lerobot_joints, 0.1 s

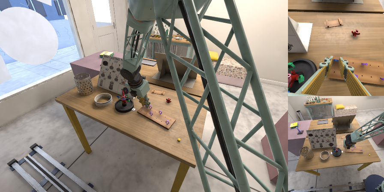R joints -24 36 111 -43 29 98, 783 215 52, 30 -23 -93, -60 -80 0, 27. Torso joints 56. Base. Camera 67 212 651, 80 1 -59, 2 -100 0
{"j1.pos": -24.2, "j2.pos": 36.0, "j3.pos": 110.6, "j4.pos": -42.6, "j5.pos": 29.4, "j6.pos": 98.2, "grip.pos": 15, "t1.pos": 56.1, "forward.pos": 0.0, "left.pos": 0.0, "turn_left.pos": 0.0}

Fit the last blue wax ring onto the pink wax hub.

{"j1.pos": -24.0, "j2.pos": 35.9, "j3.pos": 110.7, "j4.pos": -42.1, "j5.pos": 28.9, "j6.pos": 97.7, "grip.pos": 0, "t1.pos": 56.1, "forward.pos": 0.1, "left.pos": 0.1, "turn_left.pos": 0.0}
